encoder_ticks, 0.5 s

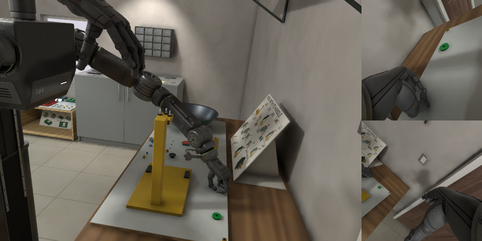R joints 4 119 21 121 104 -65 41, 432 -308 465, 0 0 -100, 100 0 0, 81, tips 13 -10 103, 18 89 104, 3 90 105, -11 90 102, -24 88 86. L joints 64 16 -93 48 70 -26 11, 659 76 9, 4 -2 -100, -87 50 -5, 1, tips 15 -29 90, 16 -48 91, 5 -36 57, -8 -33 52, -18 -33 47. Torso joints 785. Base. Camera 609 -731 538, -12 94 -33, 99 15 8
2092,3401,2284,3424,3231,1310,2517,81,13,-10,103,18,89,104,3,90,105,-11,90,102,-24,88,86,2773,2231,985,2589,2845,1756,2168,1,15,-29,90,16,-48,91,5,-36,57,-8,-33,52,-18,-33,47,785,0,0,2048

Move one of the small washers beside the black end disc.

2093,3401,2284,3424,3231,1309,2518,81,13,-10,103,18,89,104,3,90,105,-11,90,102,-24,88,86,2800,2294,982,2704,2782,1720,2255,0,15,-33,88,16,-45,89,5,-37,54,-8,-33,50,-17,-33,45,785,0,0,2048
